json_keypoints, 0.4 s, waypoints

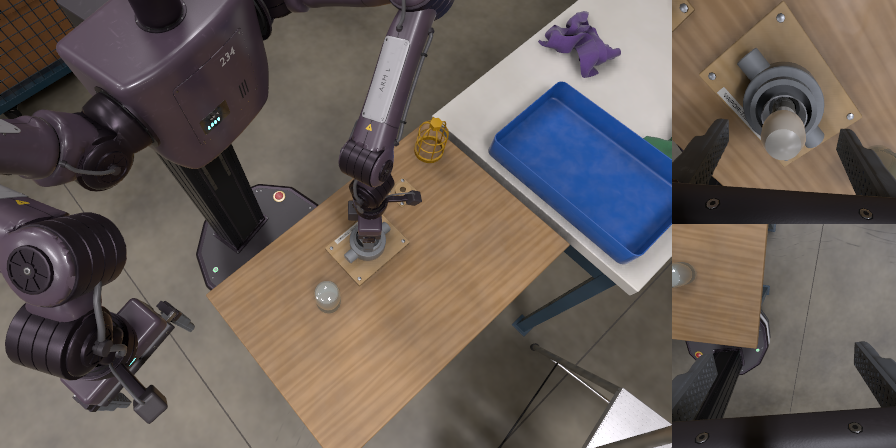R 383 -394 470, 0 0 -100, 0 -100 0, 110. L 427 50 121, 0 0 -100, 57 -82 0, 86. Base. Camera 637 -293 1095, -26 29 -92, 80 60 -4
{"right": {"points": [382.9, -394.3, 590.2, 382.6, -329.0, 470.4, 382.6, -459.0, 470.0]}, "left": {"points": [427.8, 49.8, 241.4, 457.9, 6.3, 121.3, 396.9, 93.4, 121.5]}, "base": [0.0, 0.0, 0.000]}

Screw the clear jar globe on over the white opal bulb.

{"right": {"points": [382.9, -393.7, 590.3, 382.7, -328.6, 470.4, 382.7, -458.6, 470.2]}, "left": {"points": [428.2, 44.7, 290.1, 480.4, 36.7, 170.0, 375.2, 52.3, 170.2]}}
